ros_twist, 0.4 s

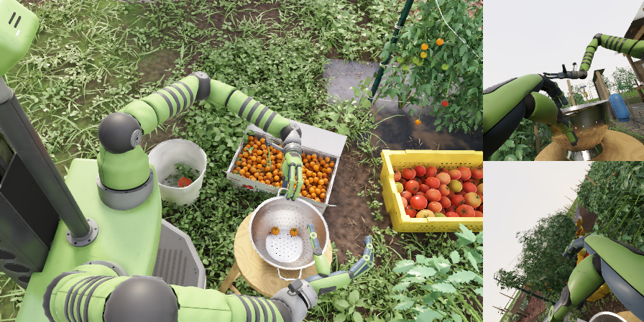R 657 -60 944, 21 98 0, 98 -21 0, 118, tips 15 -28 141, 23 110 144, 6 110 144. L 568 176 712, -13 -88 -46, -23 48 -85, 62, tips 15 -3 145, 23 -79 144, 6 -80 143. Camera 400 -483 1824, 1 58 -82, 100 5 5

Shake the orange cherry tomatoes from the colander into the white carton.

right_twist: {linear: {x: 0.000, y: 0.000, z: 0.000}, angular: {x: 0.00, y: 0.00, z: 0.00}}
right_gripper: {position: 0.118}
right_thumb: {thumb_x: 0.000, thumb_y: 0.000, thumb_z: 0.000}
right_index: {index_x: 0.000, index_y: 0.000, index_z: 0.000}
right_middle: {middle_x: 0.000, middle_y: 0.000, middle_z: 0.000}
left_twist: {linear: {x: -0.007, y: -0.033, z: -0.027}, angular: {x: 0.00, y: 0.00, z: 0.00}}
left_gripper: {position: 0.048}
left_thumb: {thumb_x: 0.001, thumb_y: -0.013, thumb_z: 0.003}
left_index: {index_x: 0.000, index_y: 0.010, index_z: 0.000}
left_middle: {middle_x: 0.000, middle_y: 0.007, middle_z: 0.000}
